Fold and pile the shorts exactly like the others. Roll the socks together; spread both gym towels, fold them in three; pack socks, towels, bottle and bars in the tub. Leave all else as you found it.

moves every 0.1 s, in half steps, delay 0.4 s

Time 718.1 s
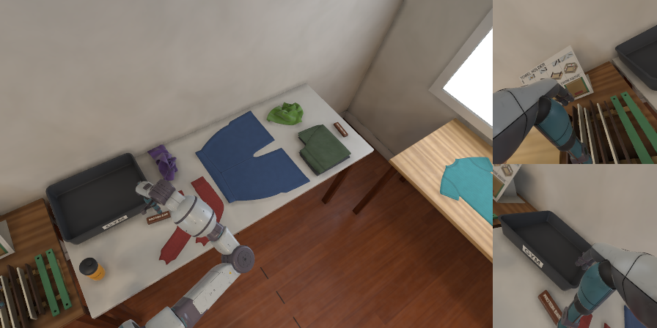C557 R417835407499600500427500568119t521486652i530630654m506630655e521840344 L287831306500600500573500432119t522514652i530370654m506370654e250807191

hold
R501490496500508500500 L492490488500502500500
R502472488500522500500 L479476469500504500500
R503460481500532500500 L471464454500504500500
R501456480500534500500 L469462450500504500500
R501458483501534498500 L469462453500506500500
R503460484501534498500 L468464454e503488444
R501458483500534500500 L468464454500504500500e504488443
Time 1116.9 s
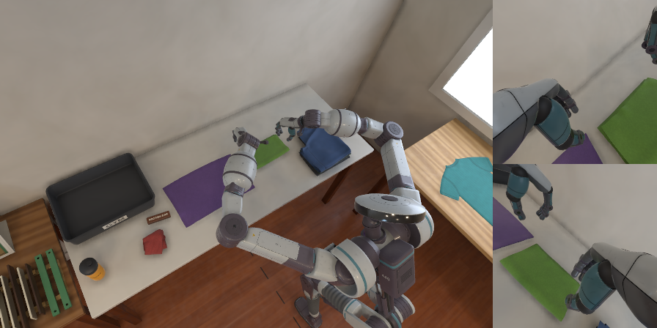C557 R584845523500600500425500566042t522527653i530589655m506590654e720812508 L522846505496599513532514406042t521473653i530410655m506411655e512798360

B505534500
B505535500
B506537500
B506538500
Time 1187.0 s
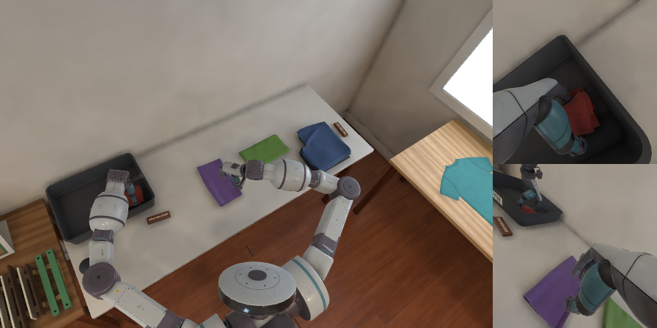C557 R509847447496600503425495566052t521522653i530594655m506595654e645815421 L384875431520593470552464423076t521489653i530393654m506391654e394812313

L495502506505500504500i500499500
L499500504506500502500i499500500
L500498503504500501500i500501500
L499488502502500501500i500502500
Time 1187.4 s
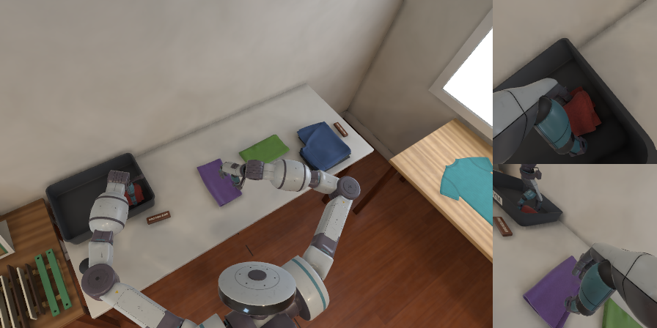C557 R509847447496600503425495566052t521522653i530594655m506595654e645815421 L383875433517595474553469421075t521489653i530391654m506394655e393812312

L497474503
L497460503502500501500i500503500
L499450502503500503500e500474494
L499434502506500505500i500502500e498466490
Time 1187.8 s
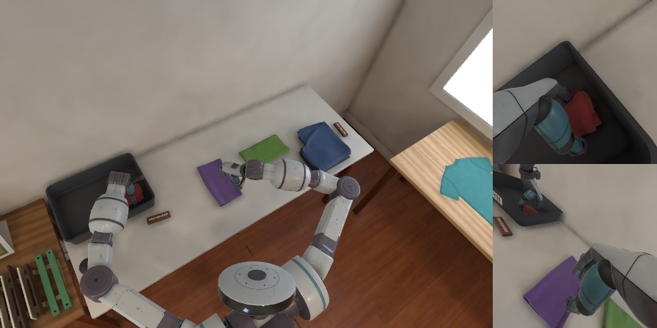C557 R509847447496600503425495566052t521522653i530594655m506595654e645815421 L382875434516596477553472420074t521489653i530392654m506396655e392812310

L499420502509500505500e496464489
L500414500509504505500e496466483
L503410500510508506500e496462480
L512416502510514506500
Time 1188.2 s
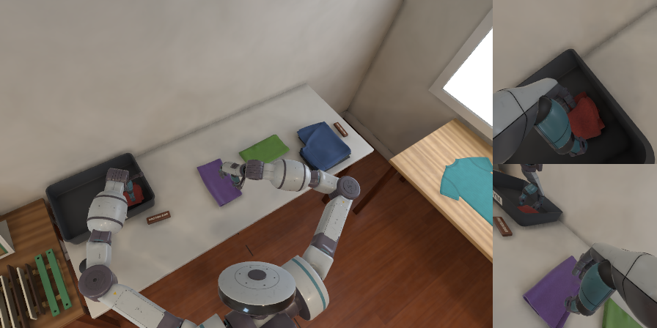C557 R509847448496600503425495566052t521522653i530594655m506595654e645815421 L382866434514597479554474420073t521489653i530395654m506396655e392809310

L517428504509516505500
L512462505
L505486504
hold
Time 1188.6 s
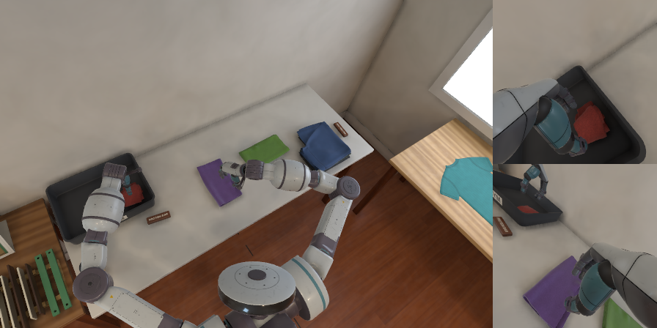C557 R509847448496600503425495566052t521522653i530594655m506595654e645815421 L382847435509599486552483416073t521489653i530395654m506396655e391801307

hold
hold
hold
L500508500503500503500t500497500i500504500m500504500
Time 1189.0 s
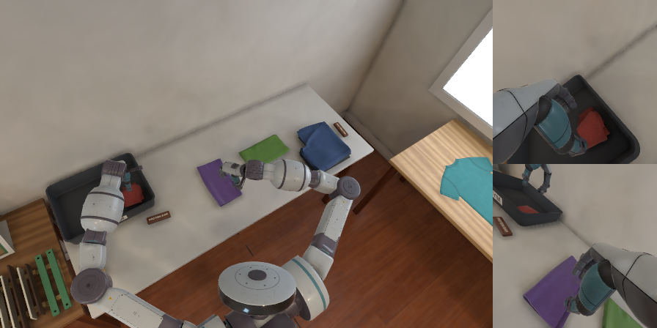C557 R509847448496600503425495566052t521522653i530594655m506595654e645815421 L384840435506599488547486413073t521489653i530395654m506396655e391798305

L500518500507498504500t500494500i500507500m500505500
L498532496513496509500t500491500i500505500m500505500
L498540496519494511500t500496500i500505500m500505500
L497548495521492513500t500497500i500505500m500505500e480524456
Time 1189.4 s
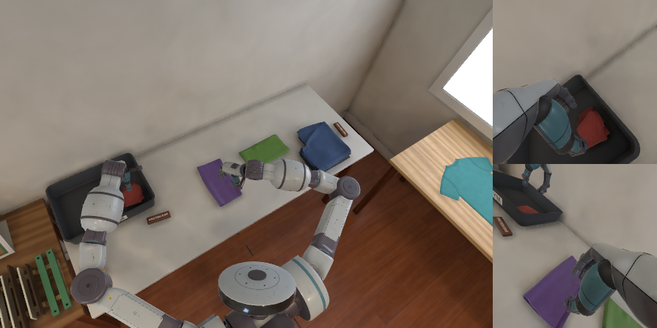C557 R509847447496600503425495566052t521522653i530594655m506595654e645815421 L384840435506599488547487413072t521489653i530396654m506396655e391798305

L498550496522492511500t500501500i500501500m500501500e483520459
L500550494524494512500t500494499i500503499m500502499
L501548496522494514500t500499500i500501500m500501500
L501564496515494510500m500501500
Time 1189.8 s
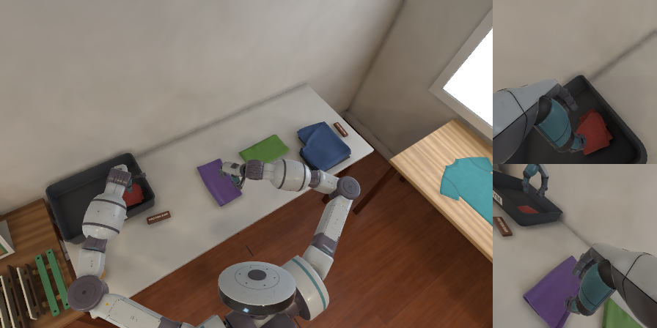C557 R509847448496600503425495566052t521522653i530594655m506595654e645815421 L383847435500600499550499414058t522481653i530403654m506403655e388802300

L498570499510496506500t500494500i500504500m500503500
L499564502t500499500i500501500m500501500e497530495
L499548502i500499500e498520499
L496528507e502510507
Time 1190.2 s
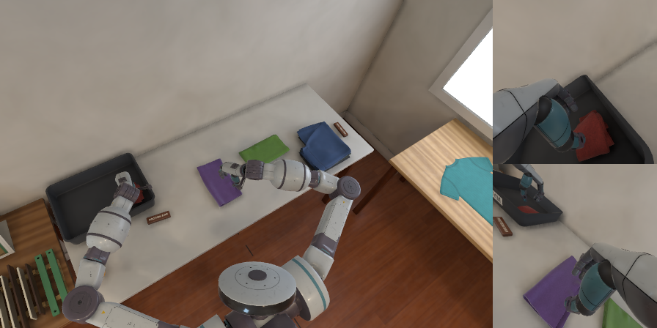C557 R509847447496600503425495566052t521522653i530594655m506595654e645814421 L383857435490598514554517418053t522479653i530406654m506405654e385807292

L491520513
L487510521
L484508525
L481502528
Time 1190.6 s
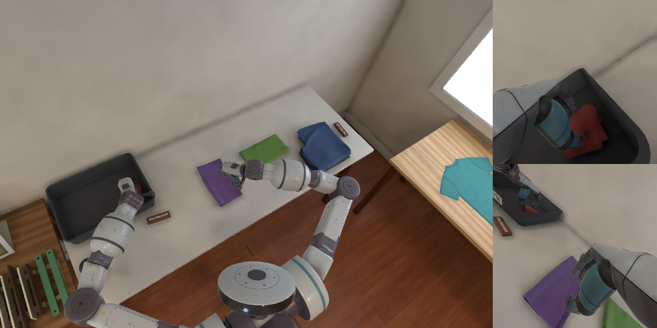C557 R509847448496600503425495566052t521522653i530594655m506595654e645815421 L382869435488598517555521419051t522477653i530406654m506406654e384814290

L479500527
L481498528
L481500528e509496523
L482500530
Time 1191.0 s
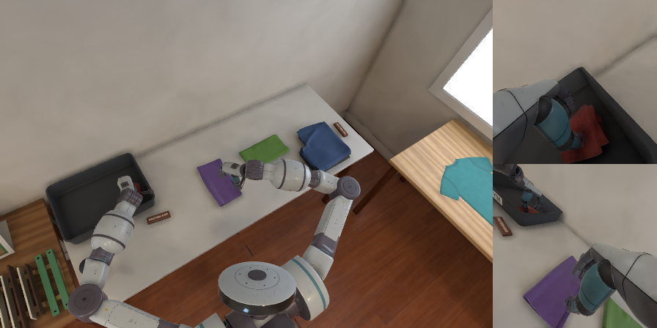C557 R509847448496600503425495566052t521522653i530594655m506595654e645815421 L379872440488598517555520419052t521478653i530406654m506406654e385815294

L481500528
L481500528
L481502528
L480500530
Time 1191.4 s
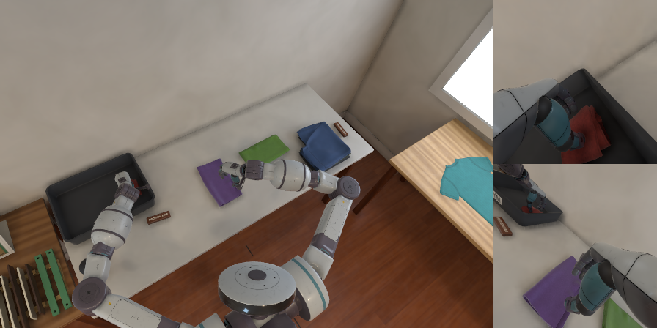C557 R509847447496600503425495566052t521522653i530594655m506595654e645815421 L375872446488598517555520419052t521478653i530406654m506406654e387816300

L481500528
L482500527e513498527
L485500524e513496524
L490498515
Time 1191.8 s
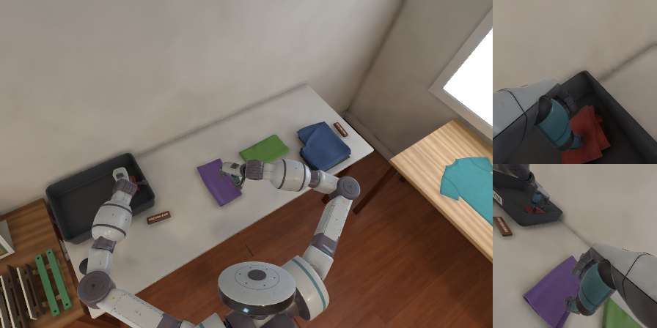C557 R509847447496600503425495566052t521522653i530594655m506595654e645815421 L371872452488598517555520419052t521478653i530406654m506406654e390816306

hold
hold
hold
hold
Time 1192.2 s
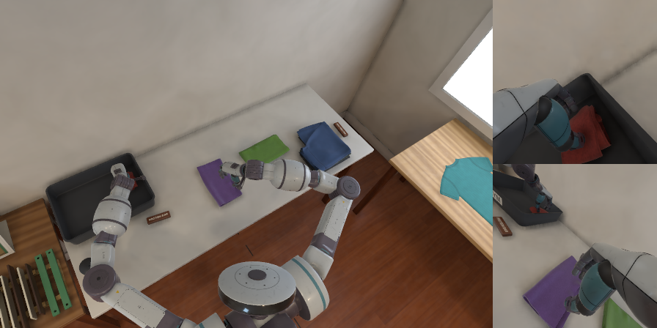C557 R509847448496600503425495566052t521522653i530594655m506595654e645815421 L367871458488598517555520419052t521478653i530406654m506406654e393816312

hold
L499498502510500506500t500499500m500501500
L499496502521500513500t500496500i500504500m500504500
L496498502524500515500t500495500m500505500
L496498505524500515500i500504500
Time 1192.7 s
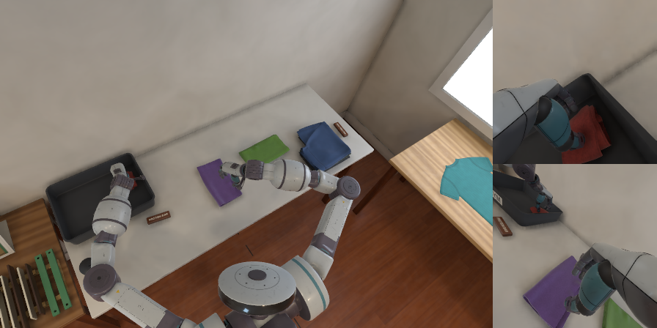C557 R509847448496600503425495566052t521522653i530594655m506595654e645815421 L367871458488598517555521419052t521478653i530406654m506406654e393816312

L495498512522502514500t500498500i500501500m500501500
L490500515520500514500t500492499i500505500m500502500
L487498518517500511500t500499500i500502500m500501500e501522498
L486498520513500509500t500496500i500502500m500502500e503518505
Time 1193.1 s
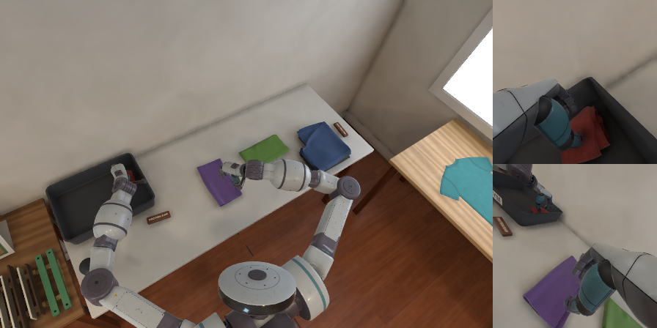C557 R509847447496600503425495566052t521522653i530594655m506595654e645815421 L366870459481594528553534422046t522475653i530409654m506410654e391819308

L486498520510500506500t500503500i500499500m500499500e505514512
L486500520507500504500t500502500m500499500
L489498519
L489500517
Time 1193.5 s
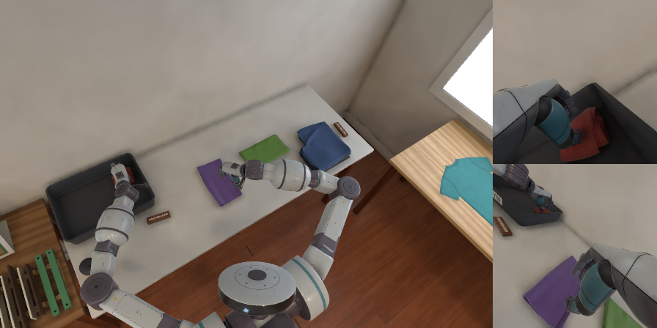C557 R509847448496600503425495566052t521522653i530594655m506595654e645815421 L364870462472587540549549428037t522470653i530413654m506412654e390825306

L491500516
L491500513
L495500506
hold
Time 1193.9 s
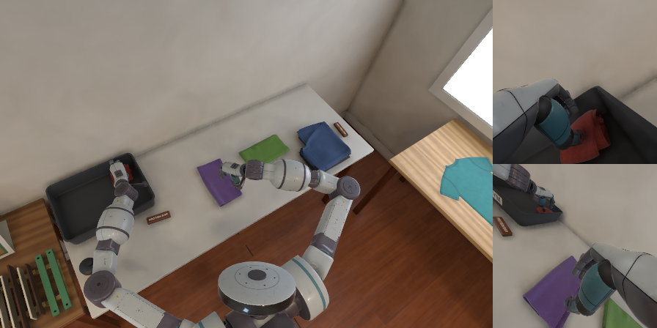C557 R509847448496600503425495566052t521522653i530594655m506595654e645815421 L361869466470584545547554430040t521472653i530412654m506411654e392827309

hold
hold
hold
Ri500499500m500499500 L500488500t500501500i500499500m500499500
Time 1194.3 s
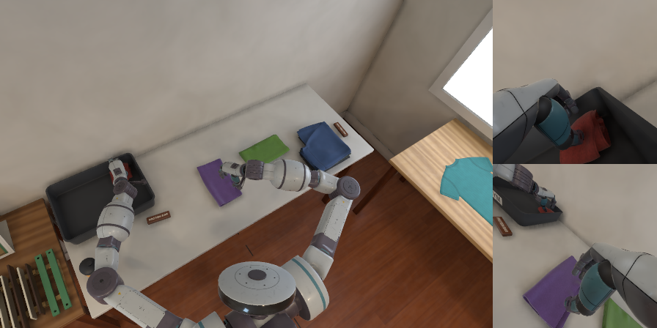C557 R509847448496600503425495566052t521522653i530594655m506595654e645815421 L360869469470584545547554430040t521472653i530412654m506411654e393827312

R500502500t500504500i500496500m500496500 L500472500498500499500t500502500i500498500m500498500
R501502498500502500500t500505500m500498500 L501452498496500499500e498462499
R501504498t500501500i500499500 L504438495494500498500e497448500
R500504497500504500500t500501500i500499500m500499500 L512420492491506495500e495436496
Rt500508499i500494499m500496499 L520410488487512491500e497426492
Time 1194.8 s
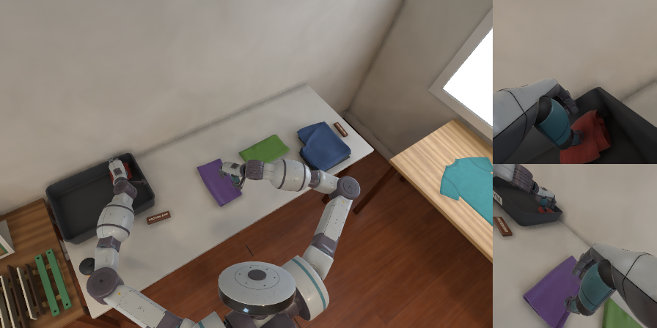C557 R509847448496600503425495566052t521522653i530594655m506595654e645815421 L360869469470584545547554430040t521472653i530412654m506411654e393827311

R498502499500504500500t500501500i500499500m500499500 L533408486484514491500
R501506498 L544420485484516491500
R501506498500502500500m500501501 L552450489484520491500
R498506499500504500500 L553476493487524494500
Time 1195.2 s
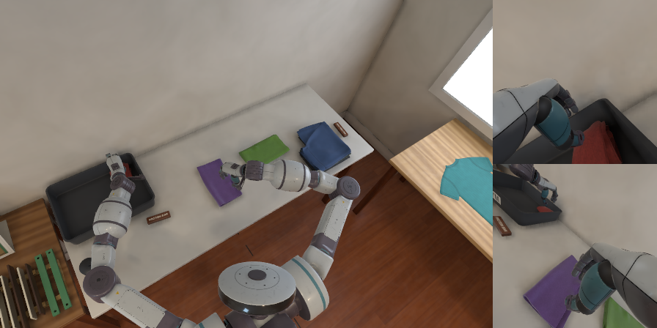C557 R509848447496600503426495567046t521525653i530591655m506592654e645815421 L361856468472586542547550427044t521474653i530410654m506409654e392817311

Rt500499500 L559492498490528497500e500486497
R498506499500504500500 L564500502490530497500e503490503
R501504498 L574500508491530498500e507494511
R501504498500504500500 L583498513491530498500
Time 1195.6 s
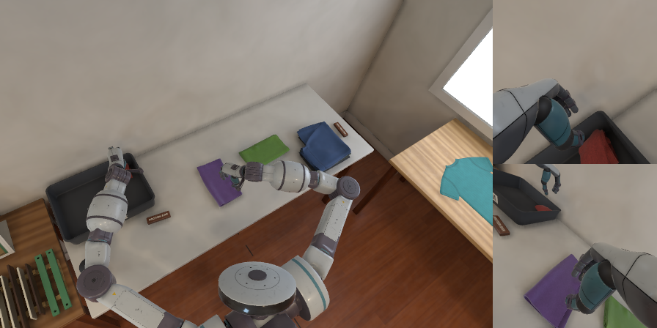C557 R509848447496600503427495569043t521527653i530590655m506591655e644815421 L370840465482592535540539417044t521474653i530410654m506409654e392804309

R501506498 L588502514491530498500
R498504499498502499500 L591502517491530498500
R498504499500504497500 L594502520491530498500e520500535
R498504499500504500500 L595500521491530498500
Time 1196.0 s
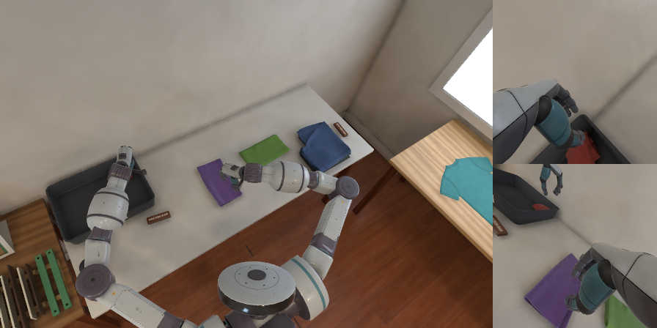C557 R508849447496600503429495571044t521526653i530590655m506591655e644815421 L384839465490594531522533408044t521474653i530410654m506409654e393802310

R501504498500504500500 L597500522493530499500
R503504500 L597500522493530499500
R500504500500504500500 L594502522491530498500e534508553
R500506500 L591500523491530498500e537504550
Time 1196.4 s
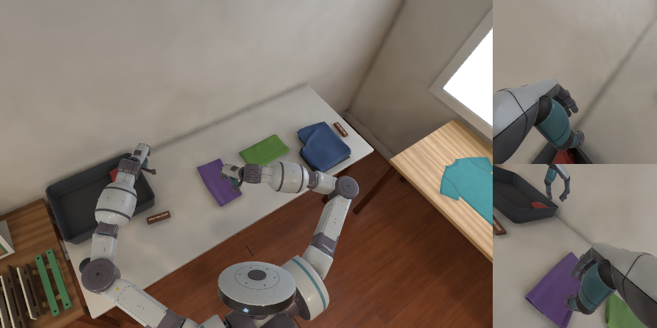C557 R509850446497600503431496572044t521526653i530590655m506591655e643816421 L404839468497596527501527404044t521474653i530410654m506409654e396803316

R498506499500504500500 L588500520493530499500
R500504497 L585500517492530501500
R498502499500502500500 L581504516492532501500
R500504500500504500500 L578512517493532502500e546512550
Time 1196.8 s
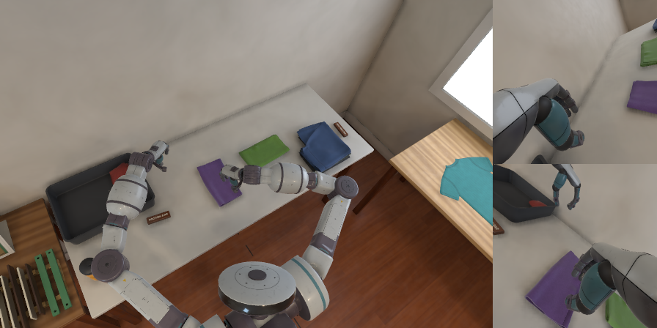C557 R509851446497600503433496574044t521526653i530590655m506591655e643816422 L425839473503598521480521404044t521474653i530410654m506409654e402804326

R500506500500504500500 L575518517495532503500e548510549
R501506498500504500500 L575522514495532503500e551512551
R501506498 L575530514495532503500e553518548
R500504497500502500500 L572530514495532503500
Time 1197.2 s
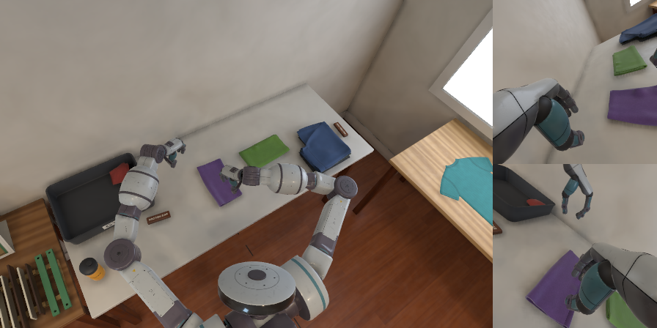C557 R508852446497600503435496576044t521526653i530590655m506591655e642816422 L443839477506599515458516411044t521474653i530410654m506409654e411807337

R500504497500502500500 L565528513495528503500
R500504500500504500500 L556526511495524503500
R500504500 L543520508496518502500
L529512506499514502500
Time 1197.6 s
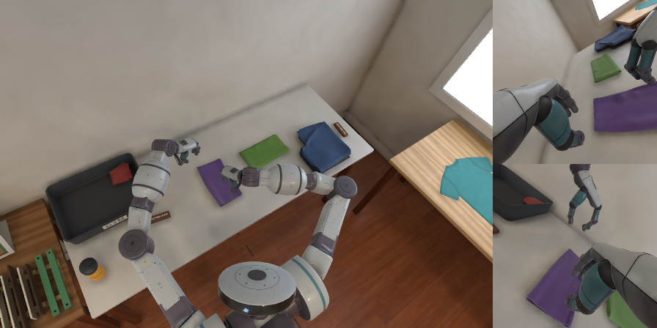C557 R509853446497600503437496577044t521526653i530590655m506591655e642817422 L459844480506599509438511423044t521474653i530410654m506409654e421810347

L513506503
hold
hold
hold
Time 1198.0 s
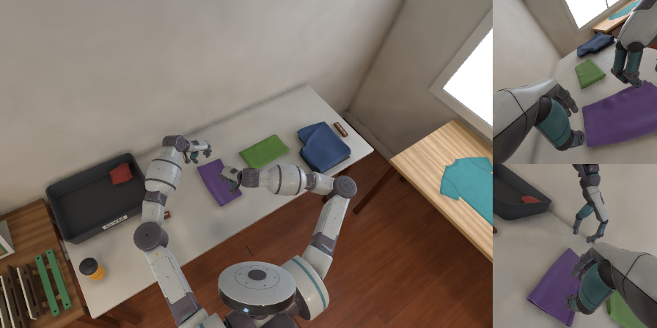C557 R509854445497600503438496579044t521526653i530590655m506591655e642817422 L471850482506600505424508435044t521474653i530410654m506409654e433813356

hold
hold
R498500499 L498500499
R497500495 L494500495 B501499499
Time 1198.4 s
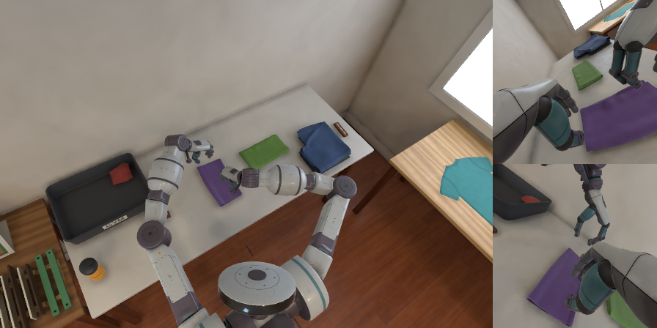C557 R508854445497600503438496579044t521526653i530590655m506591655e642817422 L473850483505600505422507437044t521474653i530410654m506409654e434813357

R492500491 L489500491 B503499497
R488500490500498500500 L485500487499498502500 B504498495
R483502486500496500500 L482502482499496502500 B505498493
R480500480500496500500 L478500476500496500500e463494476 B506497492
R478500476500496500500 L474500472500496497500 B508497490
R475500474500496500500 L468498470498496499500 B509496489
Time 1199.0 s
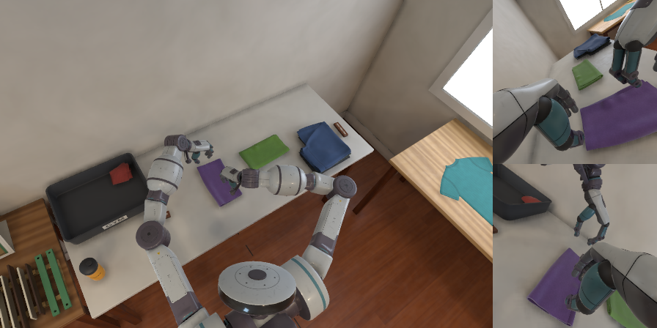C557 R508854445497600503439496579044t521526653i530590655m506591655e642817423 L473850482505600505422507438044t521474653i530410654m506409654e433814357

R472502471498496499500e473496513 L465502464500496500500 B510496487
R469500468498494499500e470490514 L462500462500494500500 B511495486
R467498464500494500500 L458500456498494499500 B512494485
R463498460500492500500 L455498454498494499500 B512494484
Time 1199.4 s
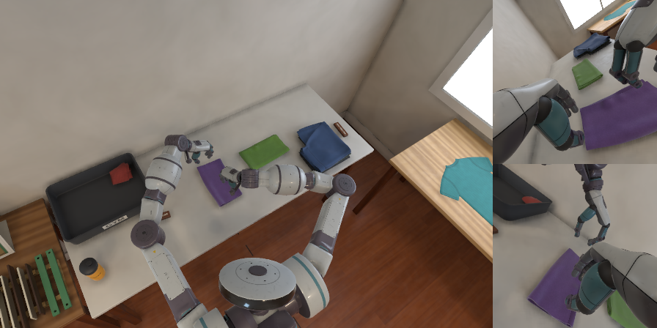C557 R508854445497600503438496579044t521526653i530590655m506591655e641817425 L473850482505600505423507437044t521474653i530410654m506409654e427813358

R463504460500492500500 L452504451500494500500e442502448 B513494483
R459502459500492500500 L451500450500492500500e442496445 B514494482
R458500456500494500500 L449500446498492499500e443498443 B515493482
R458498454500492500500 L447498445498492499500e444500442 B515493481
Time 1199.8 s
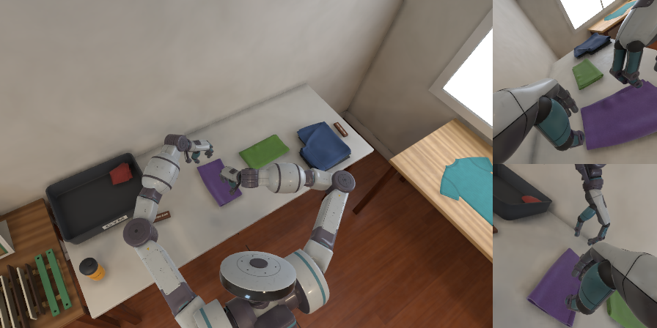C557 R508854445498600503438496579044t521526653i530590655m506591655e641816430 L472850483505600505423507437044t521474653i530410654m506409654e420813360

R458500454500492500500 L446498443500492500500e444502439 B515493480
R458500454500492500500e455492519 L446498443500494500500e449500440 B515493480
R455500451500492500500e452492519 L446500443498494499500e450500439 B515493480
R454498453499492502500e452496519 L446500443498492499500e451500437 B515493480
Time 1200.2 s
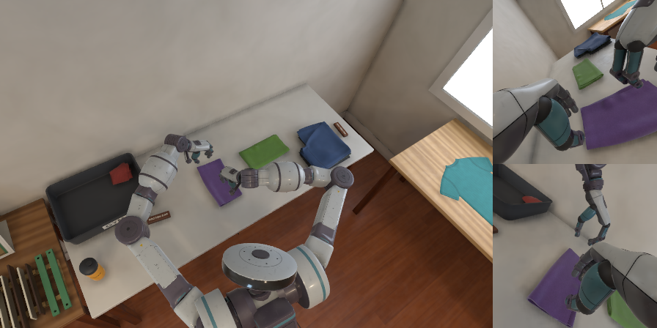C557 R508854445498600503438496579044t521526653i530590655m506591655e640817436 L472851483505600505423507437044t521474653i530410654m506409654e411813362

R455500454497492500500e452498519 L446502443500492500500e453502438 B515493480
R457500455498492499500 L446500446500492500500e454502437 B516493481
R460500455500492500500 L449500446498492499500e458500441 B515493481
R460500458500492500500 L449500449497492500500e461498441 B514493482
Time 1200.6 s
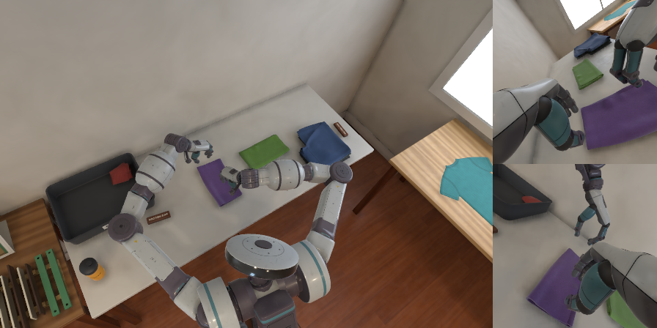C557 R508854445498600504438496579044t521526653i530590655m506591655e640815442 L472850482505600505422507437044t521474653i530410654m506409654e404814364

R463500458500492500500 L452498448497494500500e464500443 B514494482
R464500459500494500500 L455498451500494500500e466500445 B513494483
R464500462500494500500 L457502455500494500500e467500446 B512495484
R466500466500494500500 L459500459500494500500 B511495486
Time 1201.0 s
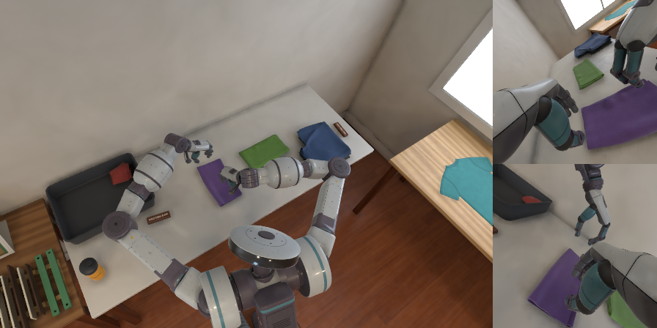C557 R508854445498600503438496579044t521526653i530590655m506591655e638815448 L472850483505600505423507437044t521474653i530410654m506409654e398814367

R471498470500494500500 L464498462498496499500 B511495487
R474498472 L469500466498496499500 B510496488
R478500476499496502500 L472500471500496500500 B508496489
R480500477 L474500475500496500500 B507497491
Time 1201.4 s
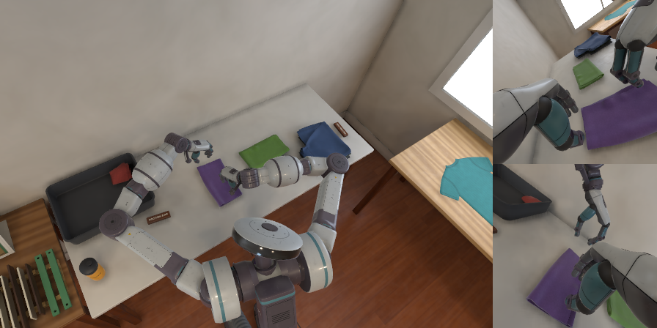C557 R508854445498600503438496579044t521526653i530590655m506591655e637814454 L472851483505600505423507437044t521474653i530410654m506409654e394814369

R484500481500496500500 L480498477 B506497493
R486500485 L486498483499498502500 B505498494
R489500491 L486502488 B503499495
R494500495 L492502494 B502499497
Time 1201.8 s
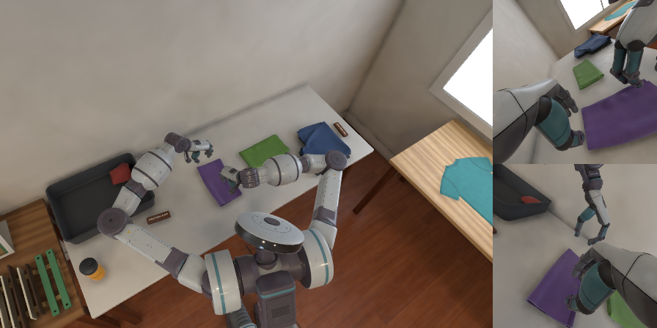C557 R508854446498600503439496579044t521526653i530590655m506591655e636815458 L472851483505600505423507437044t521474653i530410654m506409654e392815370

L497500495e498494496
Le498492496
R501500498
hold
